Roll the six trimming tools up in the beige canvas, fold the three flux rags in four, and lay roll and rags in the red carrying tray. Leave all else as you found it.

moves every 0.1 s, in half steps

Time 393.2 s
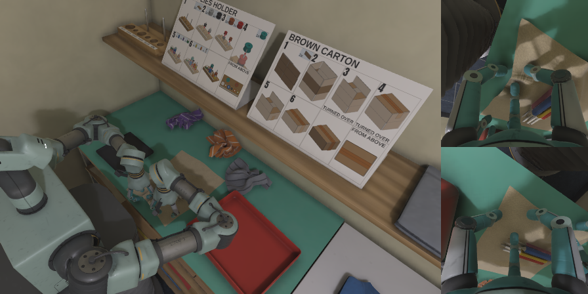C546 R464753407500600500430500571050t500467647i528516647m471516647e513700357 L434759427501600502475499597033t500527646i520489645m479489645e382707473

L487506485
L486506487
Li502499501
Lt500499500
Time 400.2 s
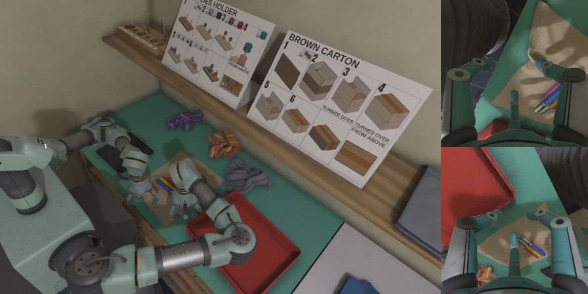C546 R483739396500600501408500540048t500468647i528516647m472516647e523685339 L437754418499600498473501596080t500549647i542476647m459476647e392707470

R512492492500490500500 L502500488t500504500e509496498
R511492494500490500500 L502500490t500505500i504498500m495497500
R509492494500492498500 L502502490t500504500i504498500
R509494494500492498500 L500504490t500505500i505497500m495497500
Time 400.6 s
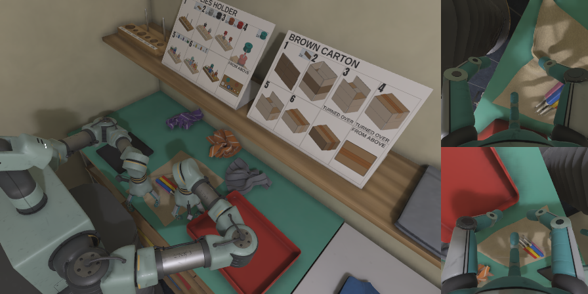C546 R485738395500600501406500535048t500468647i528516647m472516647e524683337 L438754416499600498473501596092t500554647i547473647m453473647e394706470

R509494494500492500500 L500506490498500502500t500504500
R509494496500492500500 L500506490t500504500i504498500m496498500
R507496497500492500500 L502504490
R503496496
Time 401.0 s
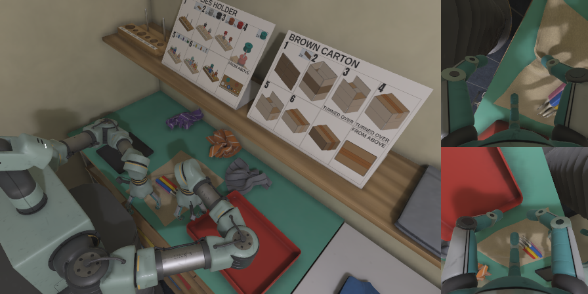C546 R487737395500600501405500530048t500468647i528516647m472516647e524682336 L438755415498600497473502596101t500559647i551471647m449471647e395707469

L499500496
hold
hold
R498498500
hold
R498498502
L498498500
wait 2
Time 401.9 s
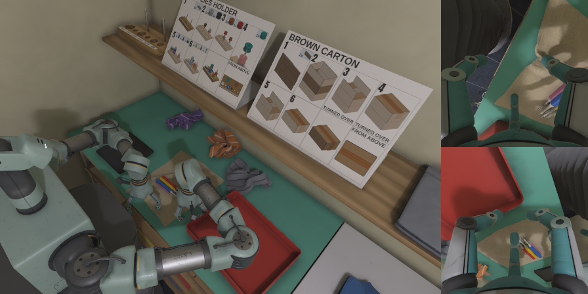C546 R487737395500600501405500530048t500468647i528516647m472516647e524682335 L438756414498600497473502596101t500559647i551471647m449471647e395708469

L493498505500498500500t500499500i499500500m501500500
L488498508502496500500
L483500515502492500500
L480500516502492498500
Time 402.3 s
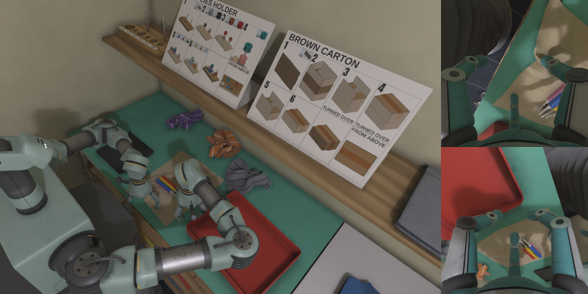C546 R487737395500600501405500530048t500468647i528516647m472516647e524682336 L437756415498600498471502596100t500558647i550471647m450471647e393708469

L483502515500492500500
L485502511
L491504506
L495506503
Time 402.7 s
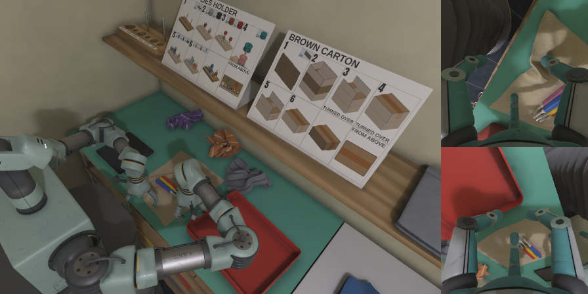C546 R487737395500600501405500530048t500468647i528516647m472516647e524682336 L434756418498600498468502595100t500558647i550471647m450471647e390708471

L498508500
hold
L498504498
hold
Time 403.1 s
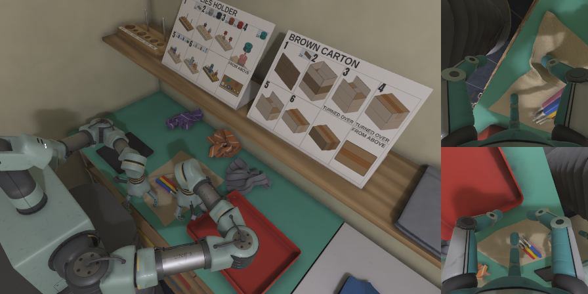C546 R487737395500600501405500530048t500468647i528516647m472516647e524682336 L434758418498600498468502595100t500558647i550471647m450471647e389709470

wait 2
L498500500
hold
L498502500
L498502500
hold
L498502500m500501500
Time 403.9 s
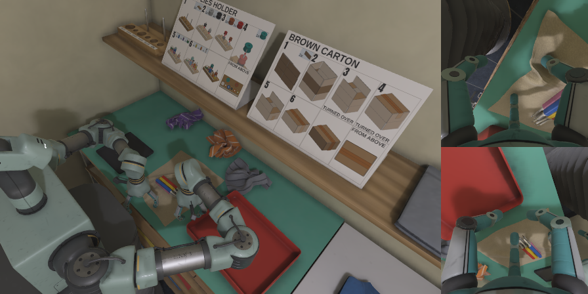C546 R487737395500600501405500530048t500468647i528516647m472516647e524682336 L434758418499600497468502595100t500558647i550471647m450470647e389709470

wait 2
Lm499501500
Lt500498500i498501500m501502500
Lt500493500i491506500m509506500
L500502500t500483499i479512498m521513498
L500502502t500472496i467519492m535521492
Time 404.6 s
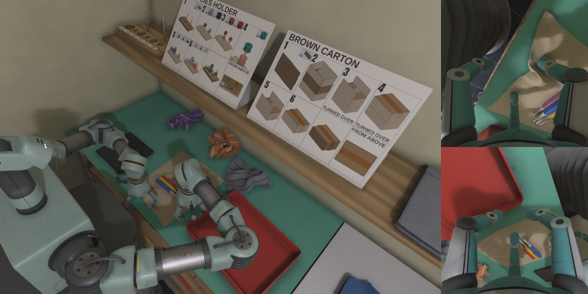C546 R487737395500600501405500530048t500468647i528516647m472516647e524682336 L435758418499600498468502595084t500552647i541476647m456474646e389709470

L500502502t500470494i468519489m536521489
L500500500500500500500t500475494i479512492m523514492
L502498500t500510503i517490506m483491506
L502496502t500526505i530483509m469482509
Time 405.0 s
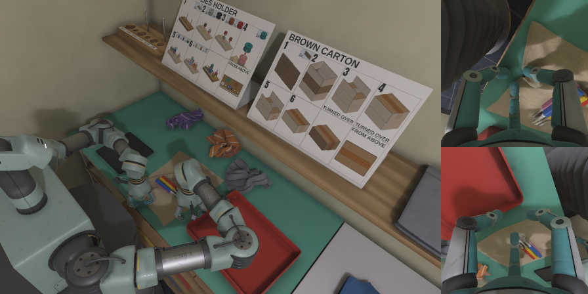C546 R487737395500600501405500530048t500468647i528516647m472516647e524682336 L435759418498600498468502595038t500531644i522487643m478488643e389709470

Lt500510504i514492506m485491506
L501498504t500509502i508495501m489494502
Lt500506501i504498500m491495501
L503502505t500509501i505497500m490495501
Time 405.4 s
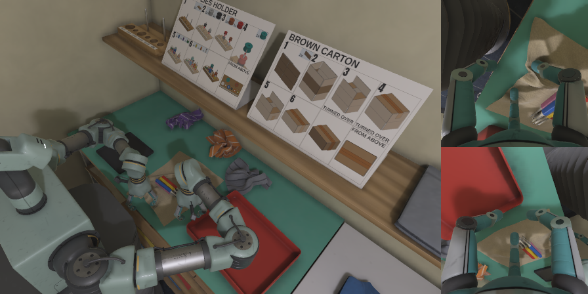C546 R487737395500600501405500530048t500468647i528516647m472516647e524682336 L435758419498600498468501595067t500542647i537479647m465479646e389709470

Lt500506500i501499500m492496501
L503502505
Lt500499500i497502500m498500501
L503502505t500491499i489506498m509507499
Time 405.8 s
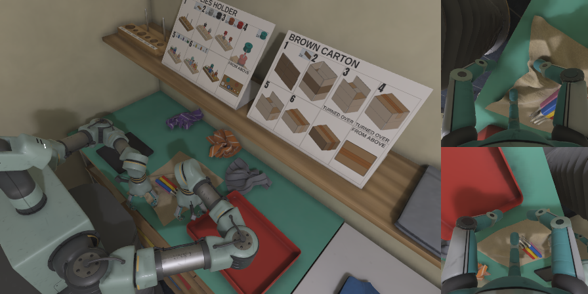C546 R487737395500600501405500530048t500468647i528516647m472516647e524682336 L436758419498600498468502595069t500545647i536479647m465477646e389709471

Lt500479495i477514492m522515492
L502502502t500467489i465521482m536523482
L502500502t500472490i470517484m532519483
Lt500512505i517490507m483491507
